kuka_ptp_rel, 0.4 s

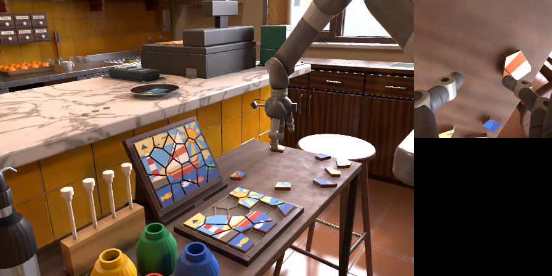R joints -2 37 -14 102 -1 50 43, 607 -81 60, 0 0 -100, 30 -96 0, 62, tips 0 -44 176, 30 118 163, 0 42 178, -30 124 157. Torso joints 708. Base. Camera -15 1039 517, 62 -71 -33, -76 -65 -3

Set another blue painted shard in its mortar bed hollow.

PTP_REL {A1 5.67, A2 5.19, A3 0.57, A4 -7.89, A5 -0.54, A6 3.45, A7 -6.76}
GRIP(63.1)
SET_index({index_x 0.0, index_y 3.2, index_z -2.6})
